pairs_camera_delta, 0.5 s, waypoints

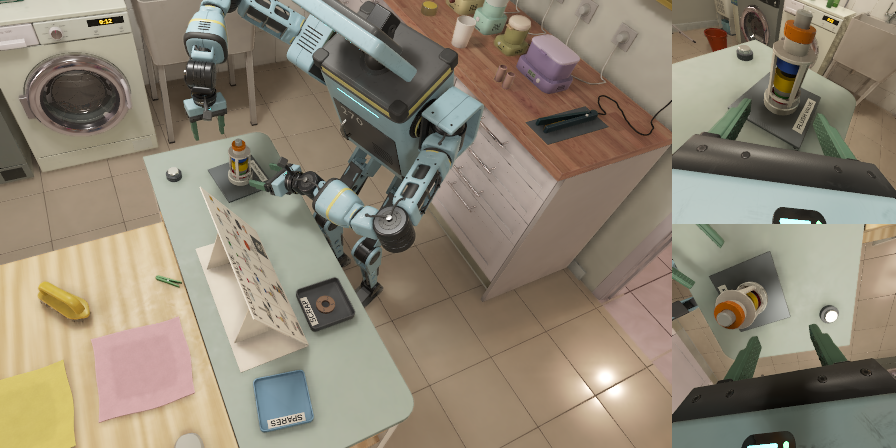R -386 -278 1508, -10 62 78, -88 32 -36, 68. L -231 -156 1577, -79 -22 57, 57 -59 57, 88. Base. Camera 1241, 11 -62 -78

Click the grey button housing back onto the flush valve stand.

R: position x=-107 y=+40 z=+40 rotation rx=-0.2 ry=-0.1 rz=+0.1 | L: position x=+8 y=+3 z=-5 rotation rx=+0.0 ry=+0.2 rz=+0.1 | base forward=+0 left=+0 turn_left=+0.0
